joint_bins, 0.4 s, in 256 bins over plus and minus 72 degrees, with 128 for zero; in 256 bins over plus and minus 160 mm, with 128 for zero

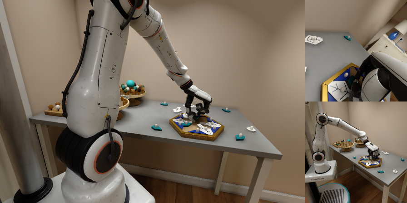R joints -12 11 112 -61 46 72, 650 25 40, 3 -3 -100, 79 -61 4, 0, tips 24 50 154, 26 81 157, 9 62 100, -14 58 89, -30 56 81. Torso joints 360. Base. Camera -46 -300 361, 68 66 -32, 70 -71 3

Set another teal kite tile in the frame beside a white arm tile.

129 129 127 132 127 125 0 128 128 128 128 128 128 128 128 128 128 128 128 128 128 128 128 128 128 128
